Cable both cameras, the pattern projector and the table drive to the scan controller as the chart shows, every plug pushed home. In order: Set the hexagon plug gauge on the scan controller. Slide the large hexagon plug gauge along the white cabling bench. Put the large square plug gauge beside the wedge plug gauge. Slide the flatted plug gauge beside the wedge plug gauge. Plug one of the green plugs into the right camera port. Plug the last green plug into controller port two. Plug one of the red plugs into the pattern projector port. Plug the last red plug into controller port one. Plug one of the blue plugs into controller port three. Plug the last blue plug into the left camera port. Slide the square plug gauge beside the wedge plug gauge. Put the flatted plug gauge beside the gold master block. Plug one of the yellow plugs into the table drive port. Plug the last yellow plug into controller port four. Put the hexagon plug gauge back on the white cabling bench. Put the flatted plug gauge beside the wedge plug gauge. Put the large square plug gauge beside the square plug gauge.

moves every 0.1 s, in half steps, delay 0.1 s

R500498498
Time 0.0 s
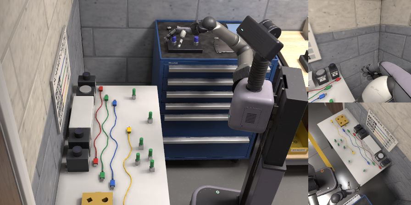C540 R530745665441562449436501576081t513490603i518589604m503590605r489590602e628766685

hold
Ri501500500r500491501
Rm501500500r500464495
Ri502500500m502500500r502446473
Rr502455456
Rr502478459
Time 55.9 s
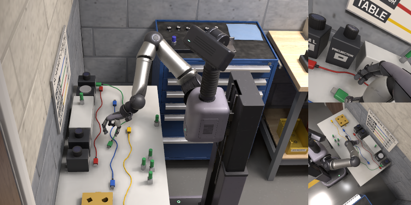C540 R460808562489594468405500532034t512516604i520563606m505563605r492534556e504724629

R499562494
R502536498
R502516498
hold
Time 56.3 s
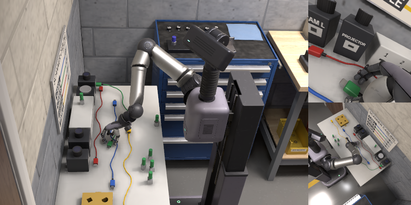C540 R460820561491594467404500528034t512516604i520563606m505563605r492534556e498731626

Rt501503500i500495499m500496500
Rt501511500i500487499m500488500
Ri500488500
Ri500495500m500492500
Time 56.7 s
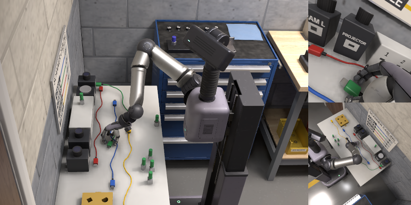C540 R460820561490594467404500528027t513519604i520558605m505559605r492534556e498732626

Rt500507498i499497499m500498499r500500499
Rt502519493i498492496m499493496r500500497
Rt503529487i498486494m499488493
Rt503525489i498487495m499489494
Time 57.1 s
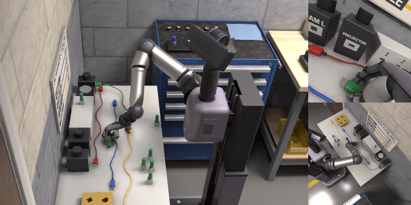C540 R460820561490594467404500528015t513526604i519553605m505553604r492534554e498732626

R500496500t502519493i499489496m500491496r500500498
R500484500m500491497r500500498
R497468505500502500500r500500498
R494452511500512500500i498489497r500500498e522474513
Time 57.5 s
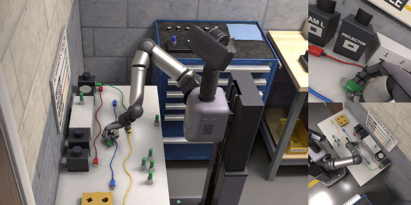C540 R460819561490594467404500528015t513526604i520553605m506553604r492534552e498731626

R491440518500522500500
R488430528500534500500r500500498
R486426537500540500500
R485428545500544500500
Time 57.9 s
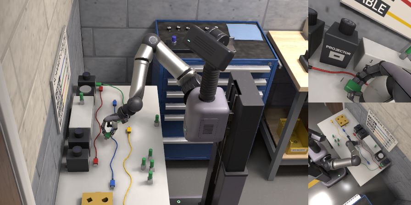C540 R457808565486594469409500542015t513526604i520553605m506553605r492534549e503726628

R486432551500546500500t502522491i498487495m499489495r500501499
R490440552502548500500t502525489i498486494m499488494
R496450549502548500500t503528488i498484494m499486494r500501499
R500468540502546500500
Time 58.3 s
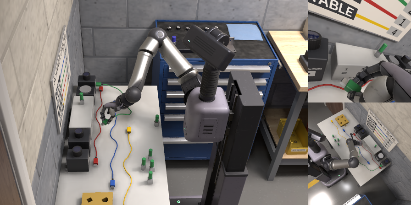C540 R455796575477594474425500567014t513526604i519553605m506553604r492535548e509720630

R505486532502546500500t503528487r500501499
R506512523500546500500t503525490i498487495m499488495
R505536517500546500500t502519493i499490496m499491496e466510467
R503556520502546500500e456522464
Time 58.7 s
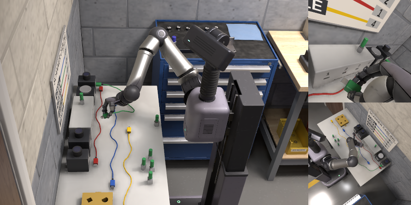C540 R455795581471594481448501585014t512526604i519552605m506553605r492536547e510717628

R500564524502546500500
R496560529502546502500
R494552529500546502500
R492540524500542500500
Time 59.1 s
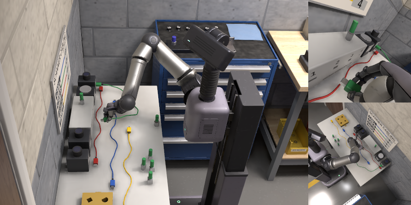C540 R454806586467594491474500597015t512526604i520552605m506553605r492536547e503721622

R488528514500534500500
R491514506500522500500
hold
R502500500
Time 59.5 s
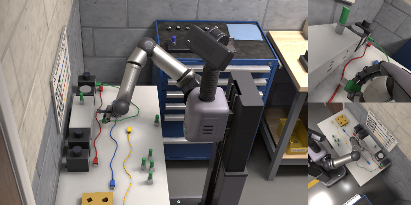C540 R452811589466594498494500600015t512526604i520552605m506553605r492536547e498726618

hold
hold
hold
R487496496502502498500
R475496496501504496500
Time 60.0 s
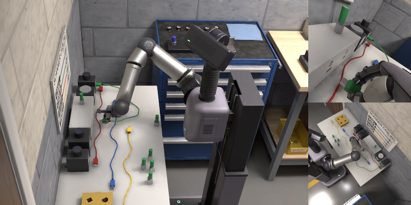C540 R453811589466594498494500600015t512526604i520552605m506553605r492536547e498726618

R467496495503506493500
R467496495503506493500
R473496496
R477498496
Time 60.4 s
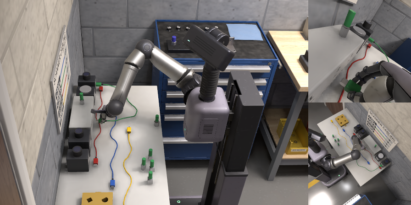C540 R447811589469595500497499600015t512526604i520552605m506553605r492536547e496727616

R481498497
R484498499
R489498498
hold
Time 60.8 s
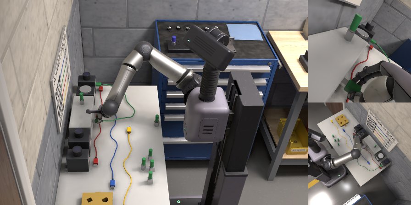C540 R444810589470595501498499600015t512526604i520552605m506553605r492536547e495728614

Rt504523491i498488496m499489495
Rt505525489i498487495m499487494
Rt505528487i498485494m499486493
hold
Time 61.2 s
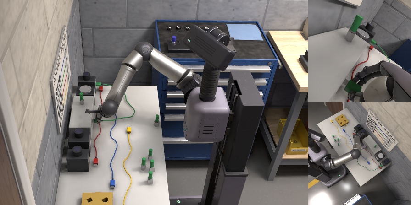C540 R443810589470595501498499600014t512526604i520552605m505553605r492536547e495729614

R491500497500504502500
R485500494500506502500t505528487
R478500491500508502500
R478500491500508500500
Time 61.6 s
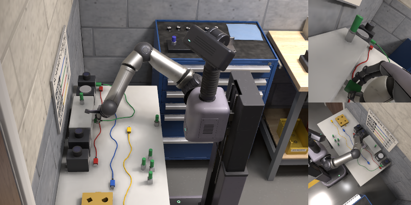C540 R443810589469595501499498600014t512526604i521552605m505553605r492536547e494729613

R474500492
R472502492498504502500
R472502492t509527488m499485493
R483502495500498502500t506527487
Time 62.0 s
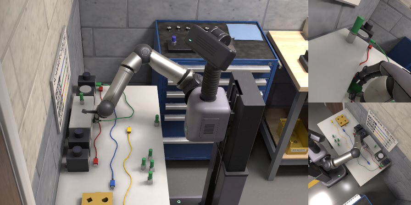C540 R440810588470595503504499600014t510527603i521552605m505554605r492536547e493731611

R491498497500494502500
R500498498500490502500
R502498498
hold
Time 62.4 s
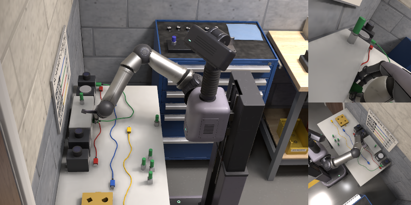C540 R440811588469595502502498600014t509527603i521552605m504554605r492536547e493730612

hold
R497498496500498500500
hold
hold
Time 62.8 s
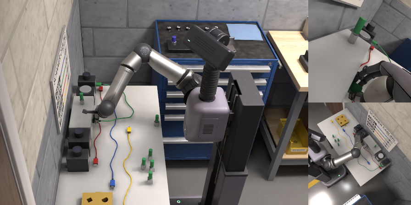C540 R440811588469595502500498600014t510527603i521552605m504554605r492536547e493730612

Rt504521491i497489496m500489495
Rt501508498i499496499m500496499
Rt500499500i500501500m500501500
Rt500498500i501502500m500502500
Rt500497500i501503500m500503500
Rt501496500i501504500m500504500
Rt502492501i500508500m501508500r500499504
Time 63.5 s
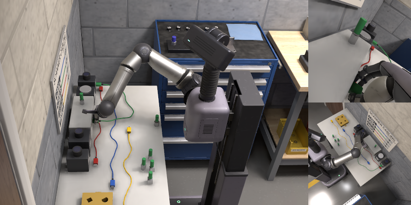C540 R440810588469595501500499600019t510524603i521555605m504556605r492536547e494730612

Ri499509500m501506500
Rt502495501i499509500m501503500r500499504
Ri499503500r500499505
R502498500i499499500
